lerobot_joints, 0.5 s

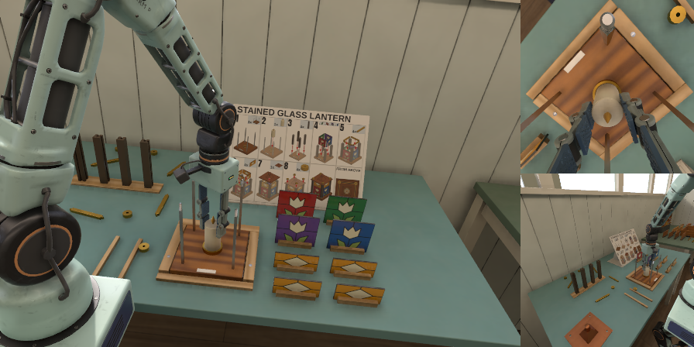R joints 31 19 -1 126 1 36 -3, 351 -200 98, 0 0 -100, 50 87 0, 38. Torso joints 357. Base. Camera -325 -319 657, 86 2 -51, 7 -99 8
{"j1.pos": 31.0, "j2.pos": 18.5, "j3.pos": -1.2, "j4.pos": 125.9, "j5.pos": 0.9, "j6.pos": 35.6, "j7.pos": -3.2, "grip.pos": 28, "t1.pos": 357.5, "forward.pos": 0.0, "left.pos": 0.0, "turn_left.pos": 0.0}

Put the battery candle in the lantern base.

{"j1.pos": 31.0, "j2.pos": 19.0, "j3.pos": -1.2, "j4.pos": 126.1, "j5.pos": 1.0, "j6.pos": 35.0, "j7.pos": -3.2, "grip.pos": 21, "t1.pos": 357.5, "forward.pos": -0.1, "left.pos": -0.2, "turn_left.pos": 0.0}
